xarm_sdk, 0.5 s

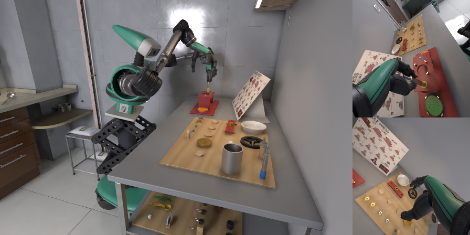R 473 -238 328, 5 0 -100, 100 0 5, 79, tips 15 0 124, 24 93 126, 7 94 125, -10 40 66, -21 39 60. L 559 234 195, 0 0 -100, -9 100 0, 6, tips 15 -35 124, 24 -57 125, 5 -56 125, -10 -43 56, -22 -42 51. Base. Camera 387 -1265 447, -5 94 -35, 100 5 0
right.set_servo_cartesian([472.6, -237.9, 328.5, 177.0, 0.0, 90.1])
right.set_gripper_position(698)
right.move_thumb(15.3, -0.3, 124.3)
right.move_index(23.9, 93.4, 125.5)
right.move_middle(6.6, 93.8, 125.2)
right.move_ring(-9.8, 40.4, 65.9)
right.move_little(-21.5, 38.8, 59.7)
left.set_servo_cartesian([559.0, 233.7, 194.7, -179.9, 0.1, -175.1])
left.set_gripper_position(55)
left.move_thumb(14.9, -35.2, 123.7)
left.move_index(24.4, -56.8, 125.3)
left.move_middle(5.1, -56.0, 124.7)
left.move_ring(-10.0, -43.0, 55.6)
left.move_little(-22.0, -41.7, 51.0)
base.move(0.0, 0.0, 0.0)

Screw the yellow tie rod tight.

right.set_servo_cartesian([471.4, -238.3, 329.1, 176.9, 0.0, 90.2])
right.set_gripper_position(702)
right.move_thumb(15.3, -0.4, 124.3)
right.move_index(23.8, 94.1, 125.5)
right.move_middle(6.5, 94.4, 125.2)
right.move_ring(-9.8, 40.4, 65.8)
right.move_little(-21.3, 38.8, 59.7)
left.set_servo_cartesian([558.0, 233.6, 195.3, -179.8, 0.1, -180.0])
left.set_gripper_position(76)
left.move_thumb(14.6, -33.6, 123.9)
left.move_index(24.4, -58.6, 125.5)
left.move_middle(5.0, -57.6, 125.0)
left.move_ring(-10.2, -43.2, 55.5)
left.move_little(-21.4, -41.2, 51.3)
base.move(0.0, 0.1, 0.0)
